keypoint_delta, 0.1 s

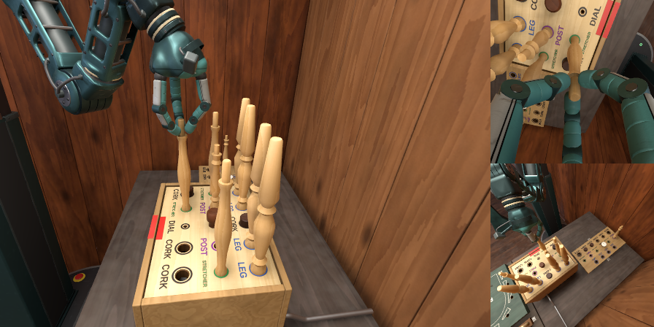R -108 157 471, 5 100 0, -100 5 9, 12, tips 0 -11 152, 14 8 152, -13 8 152. Base. Camera 557, 3 44 90, 100 -8 0

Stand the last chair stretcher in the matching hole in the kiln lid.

R500499500515498498485500501t500491500i506503500m494503500
